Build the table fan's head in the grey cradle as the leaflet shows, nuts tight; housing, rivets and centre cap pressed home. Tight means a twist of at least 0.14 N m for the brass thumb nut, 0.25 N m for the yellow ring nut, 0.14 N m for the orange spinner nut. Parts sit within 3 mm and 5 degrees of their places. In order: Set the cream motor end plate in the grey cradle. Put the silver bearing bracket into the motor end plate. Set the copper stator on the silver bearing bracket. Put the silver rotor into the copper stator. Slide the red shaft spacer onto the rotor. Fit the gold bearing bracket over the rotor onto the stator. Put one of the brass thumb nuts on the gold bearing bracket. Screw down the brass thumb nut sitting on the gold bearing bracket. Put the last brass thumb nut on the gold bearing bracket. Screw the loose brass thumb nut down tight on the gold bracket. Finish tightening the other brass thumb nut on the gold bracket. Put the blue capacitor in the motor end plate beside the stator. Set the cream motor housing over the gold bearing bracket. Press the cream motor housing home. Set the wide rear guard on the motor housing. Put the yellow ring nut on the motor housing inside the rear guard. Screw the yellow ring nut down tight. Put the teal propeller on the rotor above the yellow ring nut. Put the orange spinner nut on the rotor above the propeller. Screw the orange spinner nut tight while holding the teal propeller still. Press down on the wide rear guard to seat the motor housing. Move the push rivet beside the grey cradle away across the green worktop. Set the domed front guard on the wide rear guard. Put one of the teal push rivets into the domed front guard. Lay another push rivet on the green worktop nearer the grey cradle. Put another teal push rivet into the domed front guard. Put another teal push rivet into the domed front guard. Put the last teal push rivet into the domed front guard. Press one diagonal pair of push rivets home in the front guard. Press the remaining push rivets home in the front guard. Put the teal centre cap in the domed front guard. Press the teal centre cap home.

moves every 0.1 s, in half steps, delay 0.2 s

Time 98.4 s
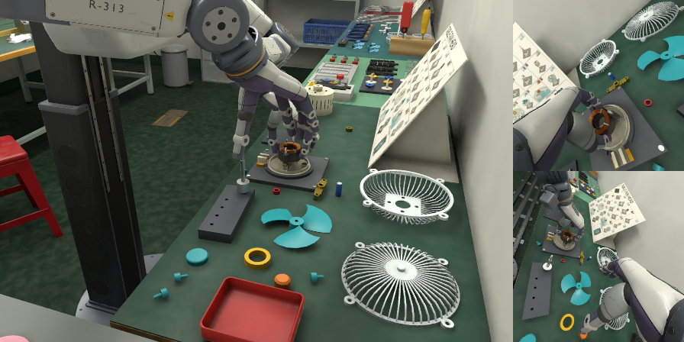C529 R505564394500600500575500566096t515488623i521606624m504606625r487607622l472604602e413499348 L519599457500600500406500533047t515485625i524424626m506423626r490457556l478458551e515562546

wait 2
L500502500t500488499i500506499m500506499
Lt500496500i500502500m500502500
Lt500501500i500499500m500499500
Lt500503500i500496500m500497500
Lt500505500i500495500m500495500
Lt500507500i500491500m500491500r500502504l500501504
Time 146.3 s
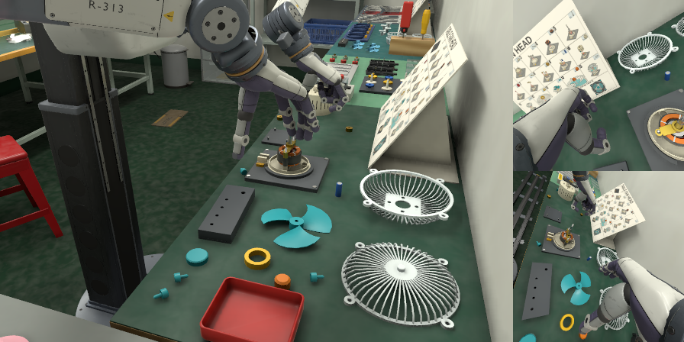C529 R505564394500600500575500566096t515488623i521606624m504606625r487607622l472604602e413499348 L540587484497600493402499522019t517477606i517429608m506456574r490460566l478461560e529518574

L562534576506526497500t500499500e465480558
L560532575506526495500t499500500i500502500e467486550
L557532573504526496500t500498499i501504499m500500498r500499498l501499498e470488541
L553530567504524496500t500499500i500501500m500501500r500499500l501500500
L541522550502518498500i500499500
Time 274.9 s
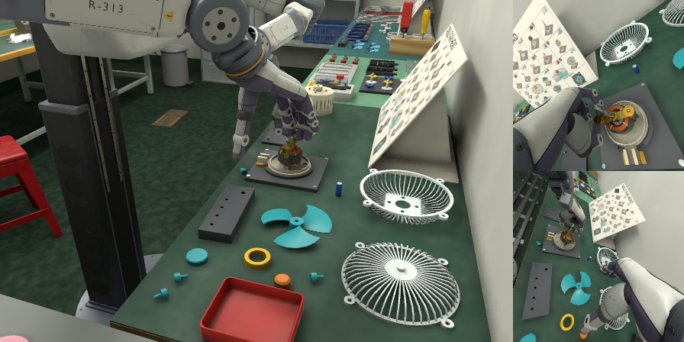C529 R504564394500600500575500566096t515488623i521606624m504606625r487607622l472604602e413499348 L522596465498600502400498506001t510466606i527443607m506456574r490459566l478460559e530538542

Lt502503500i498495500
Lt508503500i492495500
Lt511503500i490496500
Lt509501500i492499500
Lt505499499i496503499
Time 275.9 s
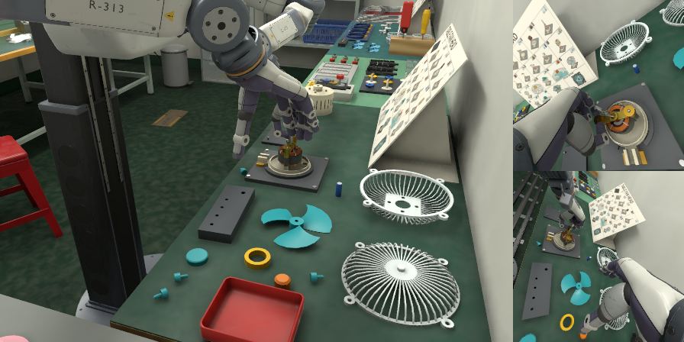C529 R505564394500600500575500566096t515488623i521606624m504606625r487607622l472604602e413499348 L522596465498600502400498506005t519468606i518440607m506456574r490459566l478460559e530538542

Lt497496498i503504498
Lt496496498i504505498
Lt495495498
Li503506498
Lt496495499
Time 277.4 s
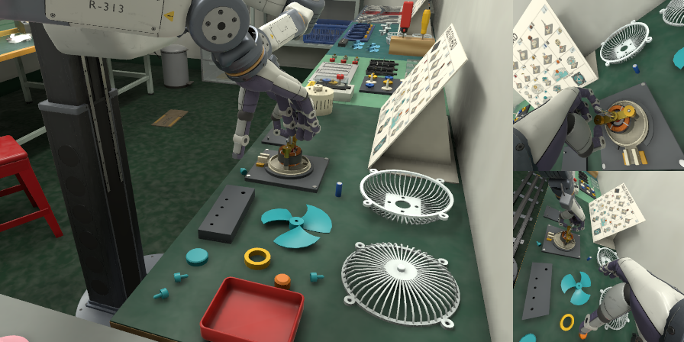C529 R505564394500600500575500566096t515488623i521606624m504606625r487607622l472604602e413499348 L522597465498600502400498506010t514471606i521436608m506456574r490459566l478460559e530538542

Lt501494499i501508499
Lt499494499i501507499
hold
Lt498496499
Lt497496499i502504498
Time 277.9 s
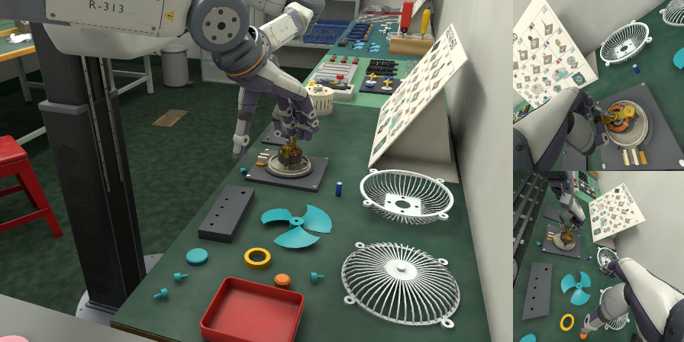C529 R505564394500600500575500566096t515488623i521606624m504606625r487607622l472604602e413499348 L522596465498600502400498506005t519468606i519440607m506456574r490459566l478460559e530538542

Lt496496499i503505498
Lt496495498i504505498
Lt496495498i504506498
Lt496495498
Lt497494498i501506498
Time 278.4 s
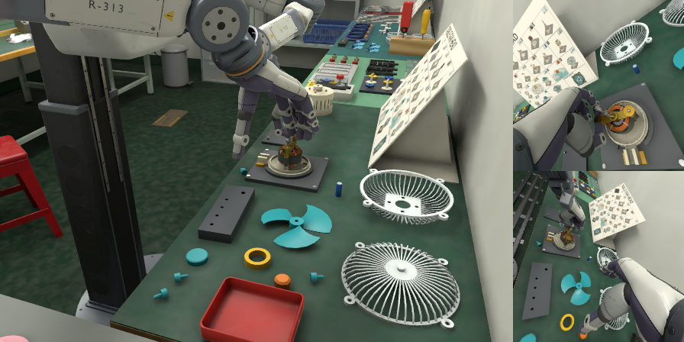C529 R504564394500600500575500566096t515488623i521606624m504606625r487607622l472604602e413499348 L522596465498600502400498506004t514467606i523441608m506456574r490459566l478460559e530537542

Lt497499500i502501500
Lt496501500i503499500
Lt496503500i504497500
Lt498503500i501496500
Lt504503500i497495500
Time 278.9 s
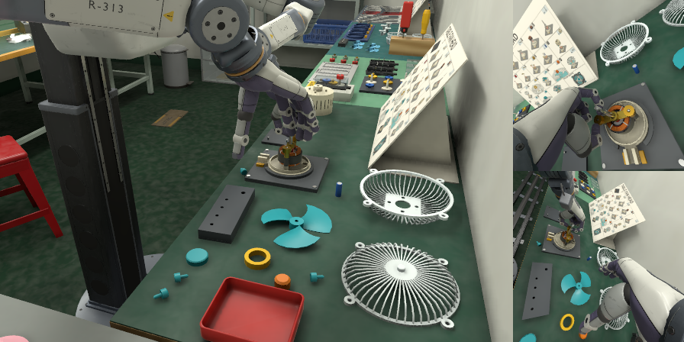C529 R504564394500600500575500566096t515488623i521606624m504606625r487607622l472604602e413499348 L522596465498600502400498506002t508467606i528442608m506456574r490459566l478460559e530538542

Lt509503500i491495500
Lt511503500i489496500
Lt508501500i492499500
Lt504498499i497503499
Lt501495499i500507499
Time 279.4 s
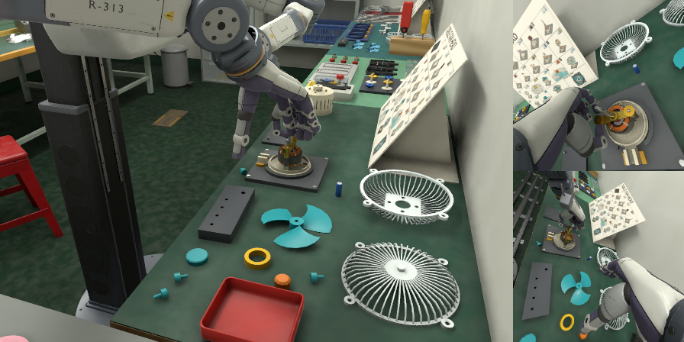C529 R505564394500600500575500566096t515488623i521606624m504606625r487607622l472604602e413499348 L522597465498600502400498506011t516472606i519435608m506456574r490459566l478460559e530538542

Lt500494499i501508499
Lt499495499i501506499
hold
L500502500t498496499i502504498
Lt497496499i503504498
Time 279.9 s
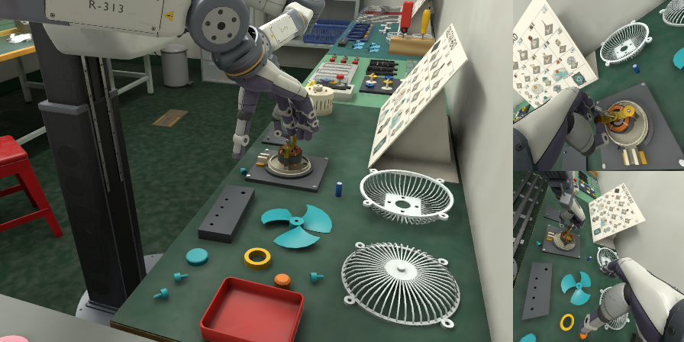C529 R504564394500600500575500566096t515488623i521606624m504606625r487607622l472604602e413499348 L522596465498600502400498506005t518468606i518440608m506456574r490459566l478460559e530538542

Lt496495499i504505498
Lt495495499
Li503506498
Lt497494498
Li501506498
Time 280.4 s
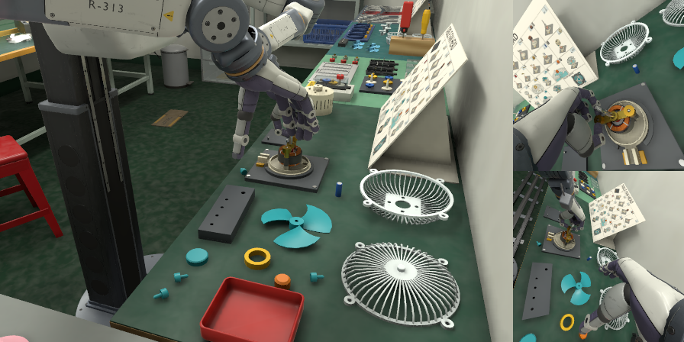C529 R504564394500600500575500566096t515488623i521606624m504606625r487607622l472604602e413499348 L522596465498600502400498506003t513467606i523441608m506456574r490459566l478460559e530538542

Lt496500500i502500500
Lt496502500i504497500
Lt497503500i503496500
Lt502503500i499495500
Lt507503500i493495500
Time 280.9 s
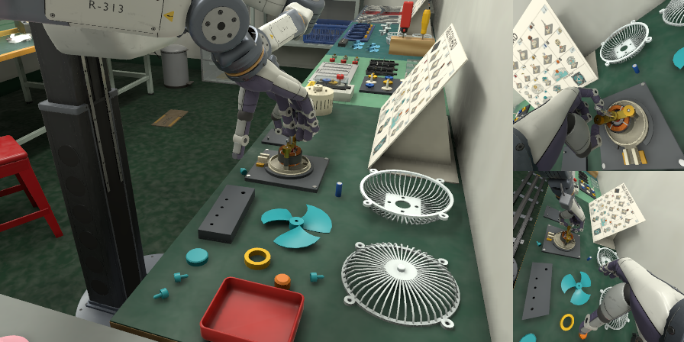C529 R505564394500600500575500566096t515488623i521606624m504606625r487607622l472604602e413499348 L522597465498600502400498506003t507467606i528441607m506456574r490459566l478460559e530538542

Lt511503500i490496500
Lt509502500i491498500
Lt506499500i495502500
Lt502496499i498505499
Lt501494499i501508499
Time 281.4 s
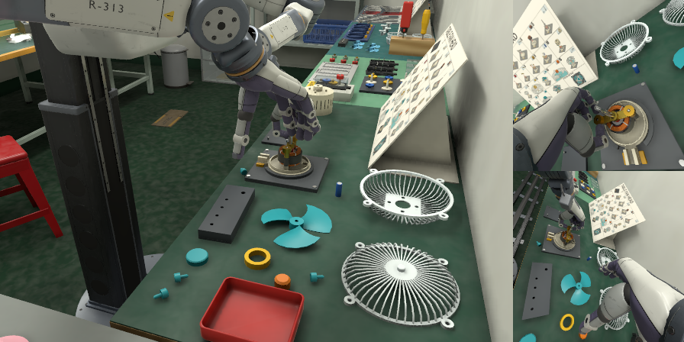C529 R505564394500600500575500566096t515488623i521606624m504606625r487607622l472604602e413499348 L522597465498600502400498506011t518471606i519435608m506456574r490459566l478460559e530538542

Lt499495499
Li501505499
Lt497496499i501504498
Li502504498
Lt496496498i503505498
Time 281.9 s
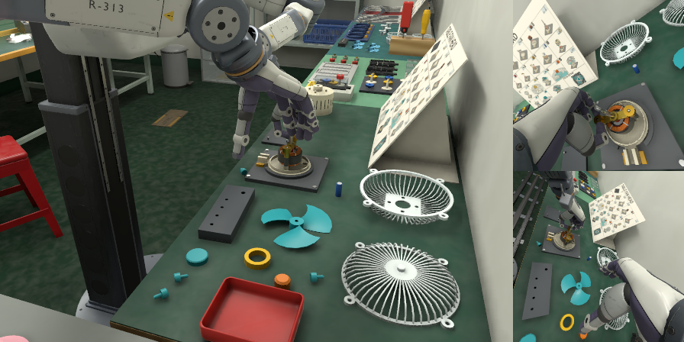C529 R505564394500600500575500566096t515488623i521606624m504606625r487607622l472604602e413499348 L522597465498600502400498506005t518468606i519440608m506456574r490459566l478460559e530538542

Lt496495498i504505498
Lt496495498i504506498
Lt496495499
Lt497494499i501506498
Lt497499500i502501500
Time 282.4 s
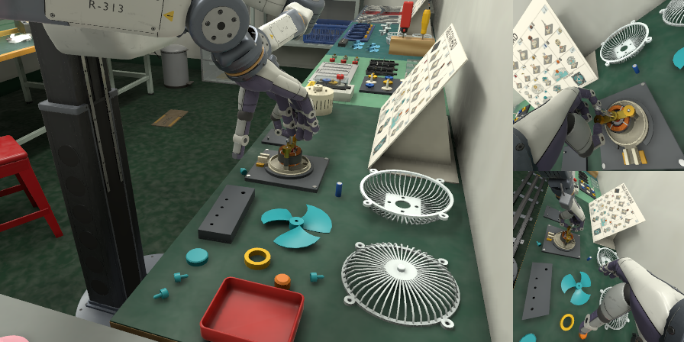C529 R504564394500600500575500566096t515488623i521606624m504606625r487607622l472604602e413499348 L522597465498600502400498506003t512467606i525441608m506456574r490459566l478460559e530538542

Lt496502500i503498500
Li503496500
Lt500503500i501495500
Lt505503500i496495500
Lt510503500i491496500
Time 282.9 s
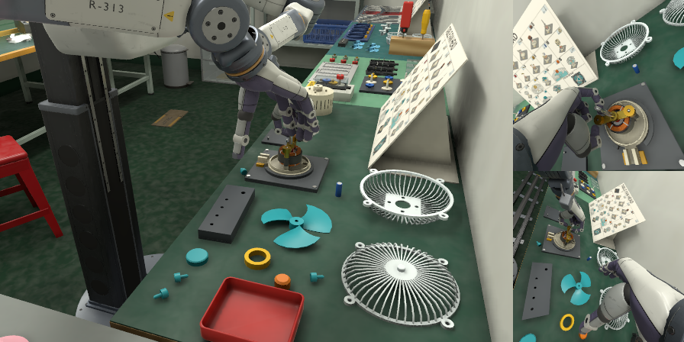C529 R505564394500600500575500566096t515488623i521606624m504606625r487607622l472604602e413499348 L522597465498600502400498506005t507468606i529440608m506456574r490459566l478460559e530538542

Lt511503500i490497500
Lt507500499i493500499
Lt503497499i497504499
Lt501494499i500507499
Lt500494499i501508499
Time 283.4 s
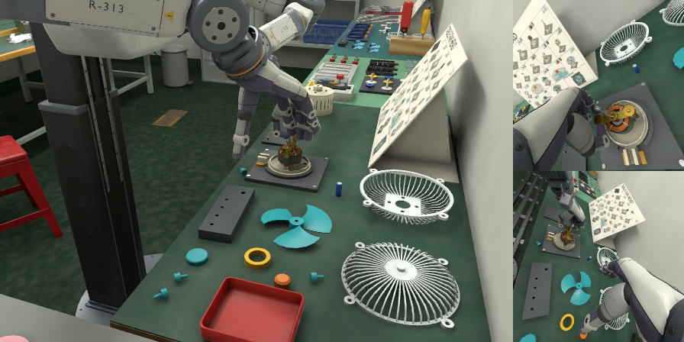C529 R505564394500600500575500566096t515488623i521606624m504606625r487607622l472604602e413499348 L522597465498600502400498506010t518471606i518436607m506456574r490459566l478460559e530538542

Lt499496499
Lt498496499
Lt497496499i502504498
Lt496496499i503504498
Lt496495498i504505498
Lt496495498i504506498
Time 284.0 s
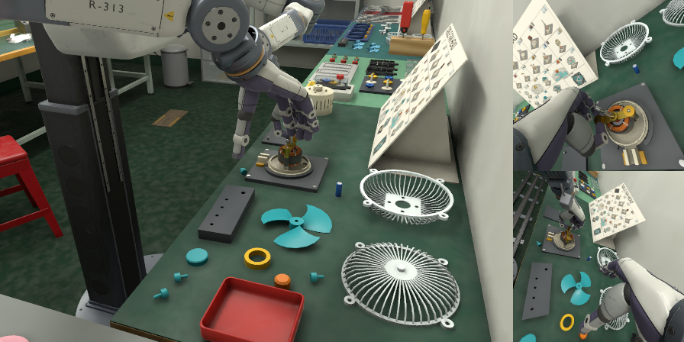C529 R505564394500600500575500566096t515488623i521606624m504606625r487607622l472604602e413499348 L522597465498600502400498506005t518468606i519440608m506456574r490459566l478460559e530538542

Lt496495498i503506498
Lt497494498
Li500505498
Lt496501500i502499500
Lt496503500i504497500
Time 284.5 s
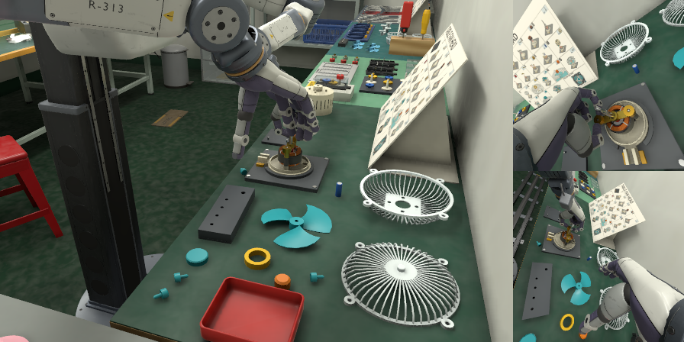C529 R504564394500600500575500566096t515488623i521606624m504606625r487607622l472604602e413499348 L522596465498600502400498506002t511466606i526442608m506456574r490459566l478460559e530538542

Lt497503500i502496500
Lt502503500i498495500
Lt508503500i493495500
Lt511503500i490496500
Lt510501500i492499500
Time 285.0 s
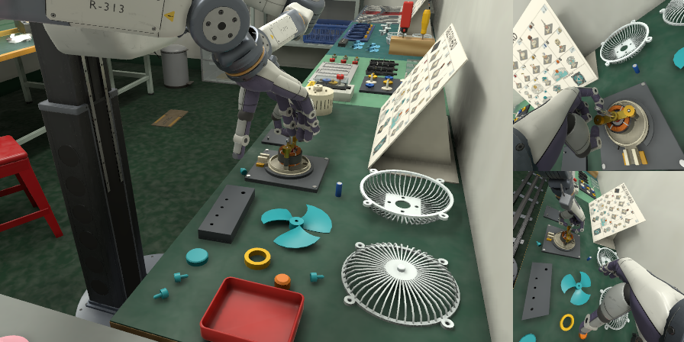C529 R505564394500600500575500566096t515488623i521606624m504606625r487607622l472604602e413499348 L522597466498600502400498506006t507469606i528439608m506456574r490459566l478460559e530538542

Lt506499499i496503499
Lt502496499i499506499
Lt500494499i501508499
Lt499495500i501506499
Lt498496500
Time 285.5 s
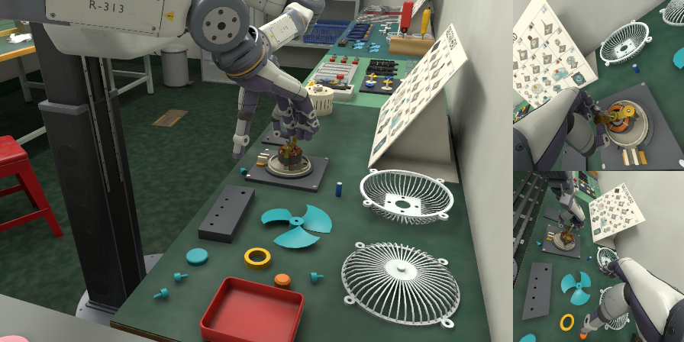C529 R505564394500600500575500566096t515488623i521606624m504606625r487607622l472604602e413499348 L522597465498600502400498506008t519470605i518438607m506456574r490459566l478460559e530538542

Lt497496499i501504498
Lt496496498i502504498
Lt496496498i503505498
Lt496495498i504505498
Lt496495499i504506498
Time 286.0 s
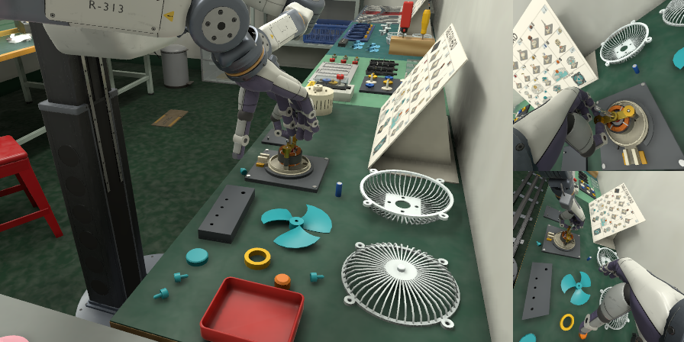C529 R505564394500600500575500566096t515488623i521606624m504606625r487607622l472604602e413499348 L522597465498600502400498506004t517468606i519440608m506456574r490459566l478460559e530538542

Lt496495499
Lt498494499i501506498
Lt497500500i502501500
Lt496502500i503497500
Li503496500
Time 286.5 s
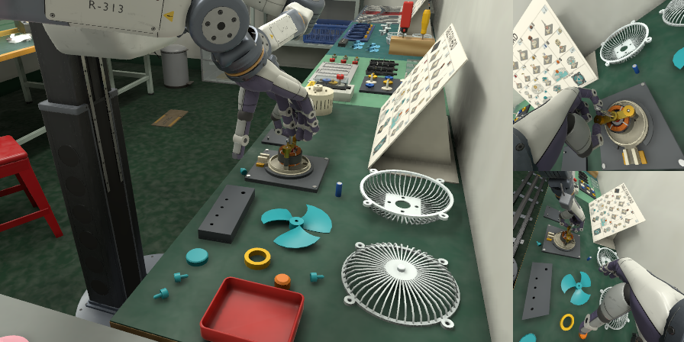C529 R504564394500600500575500566096t515488623i521606624m504606625r487607622l472604602e413499348 L522596465498600502400498506002t510466606i526443608m506456574r490459566l478460559e530538542

Lt500503500i500495500
Lt506503500i495495500
Lt510503500i490496500
Lt510503500i490497500
Lt507500499i494501499
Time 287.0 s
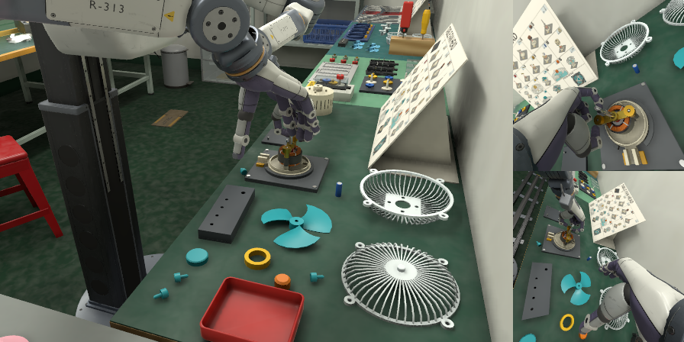C529 R505564394500600500575500566096t515488623i521606624m504606625r487607622l472604602e413499348 L522597465498600502400498506007t509469606i527438608m506456574r490459566l478460559e530538542

Lt503497499i498505499
Lt501494499i501508499
Lt499494499i501507499
Li501505499
Lt498496499
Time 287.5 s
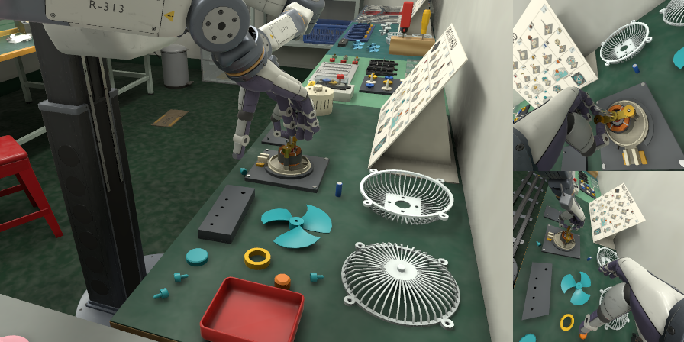C529 R505564394500600500575500566096t515488623i521606624m504606625r487607622l472604602e413499348 L522597465498600502400498506006t519469605i518439607m506456574r490459566l478460559e530538542

Lt497496499i502504498
Lt496496499i503505498
Lt496496498i504505498
Lt496495498i504506498
Lt496495498
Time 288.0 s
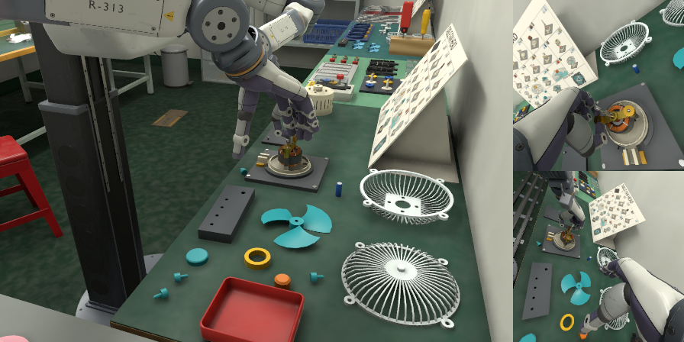C529 R504564394500600500575500566096t515488623i521606624m504606625r487607622l472604602e413499348 L522597465498600502400498506004t516467606i520440608m506456574r490459566l478460559e530538542

Lt497494499i501506498
Lt497499500i502502500
Lt496501500i503499500
Lt496503500i504497500
Lt498503500i501495500
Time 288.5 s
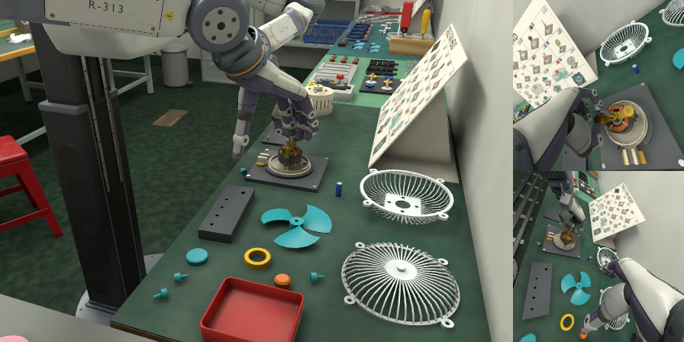C529 R504564394500600500575500566096t515488623i521606624m504606625r487607622l472604602e413499348 L522596465498600502400498506002t510466606i526443608m506456574r490459566l478460559e530538542

Lt504503500i497495500
Lt509503500i491495500
L500500500t512503500i490497500
Lt508501499i492500499
Lt504498499i497503499
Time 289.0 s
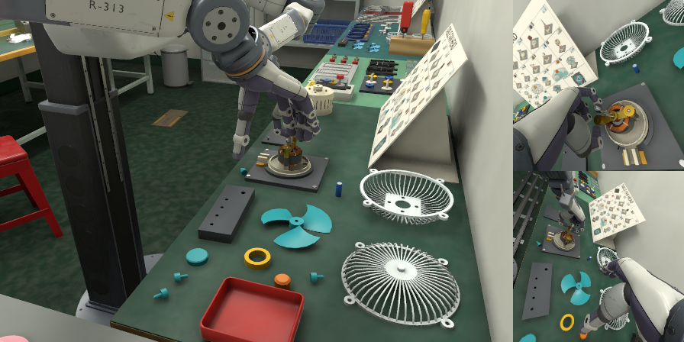C529 R505564394500600500575500566096t515488623i521606624m504606625r487607622l472604602e413499348 L522597465498600502400498506009t511470606i525437608m506456574r490459566l478460559e530538542

Lt501495499i500507499
Lt500493499i501508499
Lt499495499
Lt498496499
Li502504498
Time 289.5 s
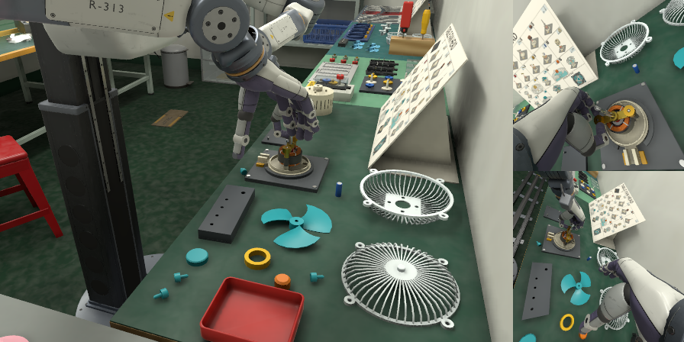C529 R505564394500600500575500566096t515488623i521606624m504606625r487607622l472604602e413499348 L522597465498600502400498506005t519469605i518440607m506456574r490459566l478460559e530538542

Lt497496499i503504498
Lt496496499i504505498
Lt495495499i503505498
Lt496495498i503506498
Lt497494498i502506498
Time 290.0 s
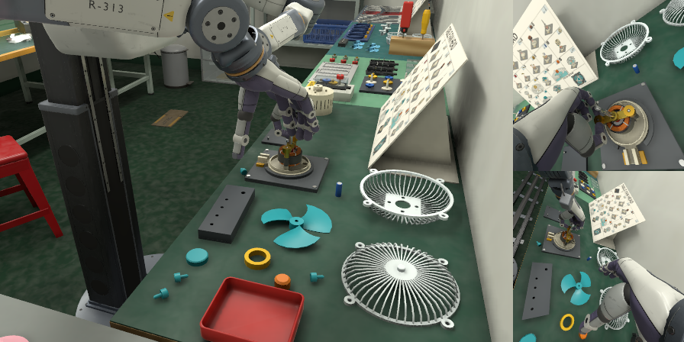C529 R504564394500600500575500566096t515488623i521606624m504606625r487607622l472604602e413499348 L522597465498600502400498506004t516467606i521440608m506456574r490459566l478460559e530538542

Lt498494498
Lt496500500i502500500
Lt496502500i504497500
Lt497503500i503496500
Lt501503500i499495500
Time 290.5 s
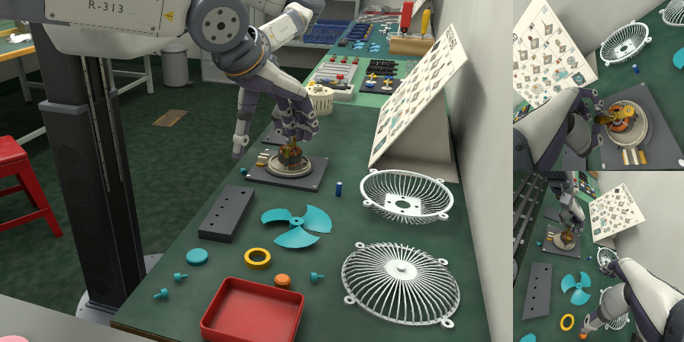C529 R504564394500600500575500566096t515488623i521606624m504606625r487607622l472604602e413499348 L522597465498600502400498506001t509466606i526443608m506456574r490459566l478460559e530538542

Lt507503500i493495500
Lt511503500i490496500
Lt510502500i491499500
Lt506499499i495502499
Lt502496499i499505499
